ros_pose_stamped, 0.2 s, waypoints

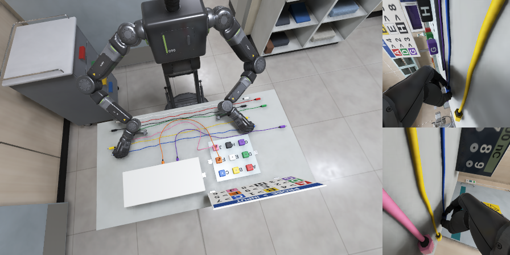R 453 -489 11, 1 -84 -54, 100 0 1, 1, tips 15 37 124, 15 62 126, 6 44 70, -10 40 62, -21 39 56. L 453 345 11, 3 84 -54, -100 3 -2, 2, tips 14 -36 124, 15 -61 126, 7 -44 71, -9 -40 63, -21 -39 56. Base. Camera 770 -48 1003, -36 3 -93, 19 98 -5
right_pose: {position: {x: 0.4527, y: -0.4889, z: 0.0106}, orientation: {x: 0.621, y: 0.620, z: -0.335, w: 0.342}}
right_gripper: {position: 0.0013}
right_thumb: {thumb_x: 0.0146, thumb_y: 0.0367, thumb_z: 0.1241}
right_index: {index_x: 0.0152, index_y: 0.0619, index_z: 0.1260}
right_middle: {middle_x: 0.0062, middle_y: 0.0441, middle_z: 0.0704}
right_ring: {ring_x: -0.0097, ring_y: 0.0400, ring_z: 0.0620}
right_little: {little_x: -0.0209, little_y: 0.0395, little_z: 0.0557}
left_pose: {position: {x: 0.4534, y: 0.3450, z: 0.0106}, orientation: {x: -0.615, y: 0.627, z: 0.329, w: 0.348}}
left_gripper: {position: 0.0016}
left_thumb: {thumb_x: 0.0145, thumb_y: -0.0358, thumb_z: 0.1241}
left_index: {index_x: 0.0153, index_y: -0.0608, index_z: 0.1263}
left_middle: {middle_x: 0.0065, middle_y: -0.0440, middle_z: 0.0711}
left_ring: {ring_x: -0.0095, ring_y: -0.0403, ring_z: 0.0627}
left_little: {little_x: -0.0206, little_y: -0.0391, little_z: 0.0562}
base: {forward: 0.0000, left: 0.0000, turn_left: 0.000}

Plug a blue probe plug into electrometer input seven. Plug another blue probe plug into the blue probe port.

right_pose: {position: {x: 0.4511, y: -0.4890, z: 0.0072}, orientation: {x: 0.616, y: 0.627, z: -0.335, w: 0.339}}
right_gripper: {position: 0.0000}
right_thumb: {thumb_x: 0.0161, thumb_y: 0.0498, thumb_z: 0.1196}
right_index: {index_x: 0.0182, index_y: 0.0439, index_z: 0.1200}
right_middle: {middle_x: 0.0062, middle_y: 0.0441, middle_z: 0.0674}
right_ring: {ring_x: -0.0097, ring_y: 0.0400, ring_z: 0.0590}
right_little: {little_x: -0.0200, little_y: 0.0403, little_z: 0.0546}
left_pose: {position: {x: 0.4511, y: 0.3453, z: 0.0073}, orientation: {x: -0.616, y: 0.632, z: 0.327, w: 0.336}}
left_gripper: {position: 0.0000}
left_thumb: {thumb_x: 0.0165, thumb_y: -0.0508, thumb_z: 0.1191}
left_index: {index_x: 0.0182, index_y: -0.0420, index_z: 0.1203}
left_middle: {middle_x: 0.0065, middle_y: -0.0440, middle_z: 0.0681}
left_ring: {ring_x: -0.0095, ring_y: -0.0404, ring_z: 0.0613}
left_little: {little_x: -0.0202, little_y: -0.0399, little_z: 0.0549}
base: {forward: 0.0002, left: -0.0001, turn_left: 0.000}
